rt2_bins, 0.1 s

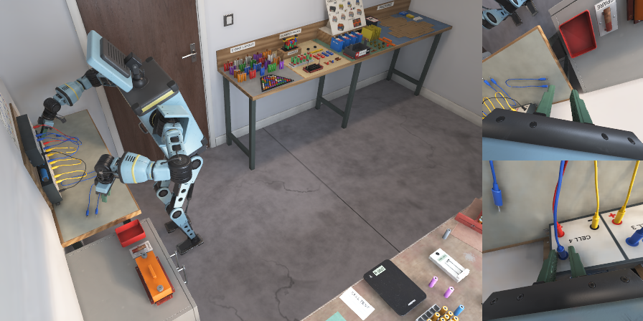R 606 -457 109, 57 0 -82, -1 100 -1, 23. L 417 377 233, 20 -16 -97, 61 79 0, 30. Base. Camera 435 1616 1432, -37 -63 -68, -85 52 -2

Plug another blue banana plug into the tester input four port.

0 122 127 134 128 129 126 202 128 128 128 128 128 128 185 128 128 128
